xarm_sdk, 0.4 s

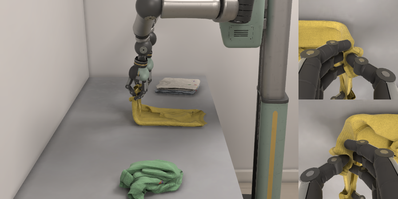R 506 -44 144, 19 9 -98, -98 -1 -19, 2, tips 0 -7 142, 23 3 144, 0 12 147, -23 5 145. L 507 94 144, 20 -9 -98, 98 -1 20, 1, tips 0 6 142, 23 -5 144, 0 -13 147, -23 -7 145. Base. Camera 200 1886 763, 13 -93 -33, -99 -13 -3
right.set_servo_cartesian([505.8, -44.2, 144.1, -168.8, 4.8, -88.7])
right.set_gripper_position(11)
right.move_thumb(0.0, -7.0, 142.5)
right.move_index(23.0, 3.1, 144.3)
right.move_middle(0.0, 12.3, 146.8)
right.move_ring(-23.0, 5.2, 145.0)
left.set_servo_cartesian([507.4, 94.4, 143.6, 168.4, 4.9, 88.6])
left.set_gripper_position(6)
left.move_thumb(0.0, 5.6, 141.9)
left.move_index(23.0, -5.0, 144.0)
left.move_middle(0.0, -13.0, 147.0)
left.move_ring(-23.0, -6.5, 144.6)
base.move(0.0, 0.0, 0.0)

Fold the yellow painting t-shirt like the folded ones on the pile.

right.set_servo_cartesian([495.5, -44.5, 146.7, -168.2, 5.0, -88.7])
right.set_gripper_position(0)
right.move_thumb(0.0, 2.0, 139.4)
right.move_index(23.0, 1.7, 144.2)
right.move_middle(0.0, 2.6, 144.0)
right.move_ring(-23.0, 2.4, 144.1)
left.set_servo_cartesian([497.1, 94.8, 147.0, 167.9, 5.1, 88.6])
left.set_gripper_position(0)
left.move_thumb(0.0, -1.1, 138.7)
left.move_index(23.0, -4.5, 143.9)
left.move_middle(0.0, -4.3, 143.7)
left.move_ring(-23.0, -3.5, 143.5)
base.move(0.2, 0.0, 0.0)
